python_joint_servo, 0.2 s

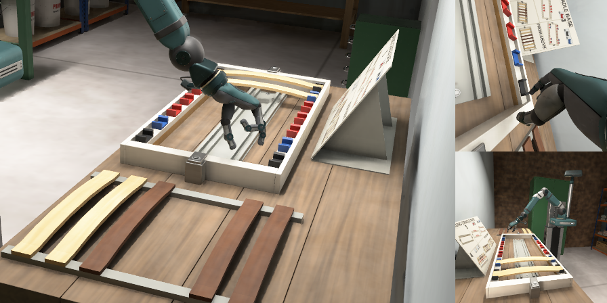R joints 82 47 98 -13 -31, 145 -648 91, -28 -28 -92, 53 -84 10, 32, tips 15 14 124, 15 79 125, 6 44 74. Torso joints 661. Base. Camera -1162 -934 649, 89 22 -40, 27 -96 7
arm.servo_j([1.434, 0.823, 1.715, -0.226, -0.544])
arm.gripper.move(0.032)
arm.move_thumb(0.015, 0.014, 0.124)
arm.move_index(0.015, 0.079, 0.125)
arm.move_middle(0.006, 0.044, 0.074)
torso.move(0.661)
base.move(0.000, 0.000, 0.000)

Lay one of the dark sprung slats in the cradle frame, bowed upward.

arm.servo_j([1.527, 0.836, 1.669, -0.166, -0.514])
arm.move_index(0.015, 0.080, 0.125)
